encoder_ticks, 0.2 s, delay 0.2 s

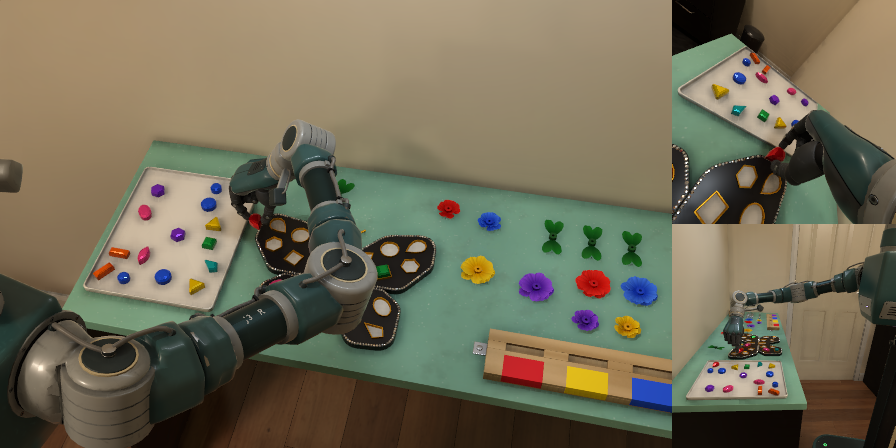R joints 70 25 -78 64 109 -68 -70, 591 -5 835, -1 4 -100, -16 99 4, 11, tips 16 27 125, 16 62 126, 7 45 64, -10 43 57, -22 42 52. Torso joints 666. Base. Camera -218 -618 1967, 57 31 -76, 44 -90 -4
2843,2334,1162,2779,3283,1271,1249,11,16,27,125,16,62,126,7,45,64,-10,43,57,-22,42,52,666,0,0,2048

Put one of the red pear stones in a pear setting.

2860,2239,1181,2533,3315,1116,992,0,16,40,122,17,50,122,7,45,63,-10,43,56,-21,42,51,666,0,0,2048
